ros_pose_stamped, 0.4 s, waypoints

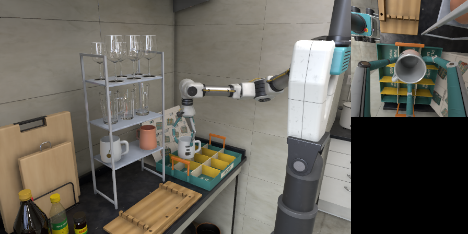R 606 -190 205, -1 0 -100, 92 -39 -1, 80, tips 0 -44 198, 41 24 199, -41 25 199. Base. Camera -143 823 746, 60 -74 -31, -77 -63 1
pose: {position: {x: 0.6062, y: -0.1900, z: 0.2049}, orientation: {x: -0.834, y: -0.552, z: 0.002, w: 0.003}}
gripper: {position: 0.0804}
thumb: {thumb_x: 0.0000, thumb_y: -0.0442, thumb_z: 0.1985}
index: {index_x: 0.0415, index_y: 0.0242, index_z: 0.1993}
middle: {middle_x: -0.0408, middle_y: 0.0245, middle_z: 0.1993}
base: {forward: 0.0000, left: 0.0000, turn_left: 0.000}

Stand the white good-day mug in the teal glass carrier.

pose: {position: {x: 0.6087, y: -0.1918, z: 0.1608}, orientation: {x: -0.829, y: -0.559, z: 0.003, w: 0.000}}
gripper: {position: 0.0654}
thumb: {thumb_x: 0.0000, thumb_y: -0.0148, thumb_z: 0.1929}
index: {index_x: -0.0006, index_y: 0.0021, index_z: 0.1882}
middle: {middle_x: 0.0012, middle_y: 0.0033, middle_z: 0.1883}
base: {forward: 0.0003, left: 0.0000, turn_left: 0.000}
